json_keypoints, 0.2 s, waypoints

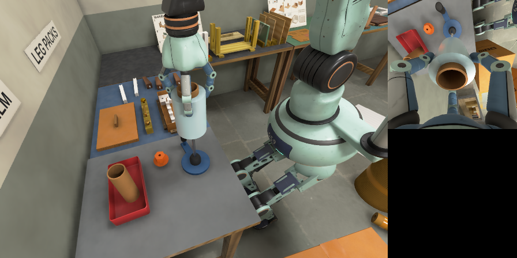R 386 32 315, 1 1 -100, -68 73 0, 75, tips 0 -47 146, 39 23 146, -39 23 146. Base. Camera 466 388 578, -17 -69 -71, -95 30 -7
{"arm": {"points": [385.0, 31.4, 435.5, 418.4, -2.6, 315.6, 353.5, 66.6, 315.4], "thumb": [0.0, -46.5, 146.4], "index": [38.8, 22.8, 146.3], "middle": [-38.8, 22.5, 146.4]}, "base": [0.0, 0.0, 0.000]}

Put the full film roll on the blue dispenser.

{"arm": {"points": [376.9, 4.1, 438.6, 404.8, -25.3, 318.8, 350.0, 33.0, 318.4], "thumb": [0.0, -25.6, 141.6], "index": [13.4, 7.3, 138.4], "middle": [-13.5, 6.9, 138.4]}, "base": [-0.1, 0.0, 0.000]}
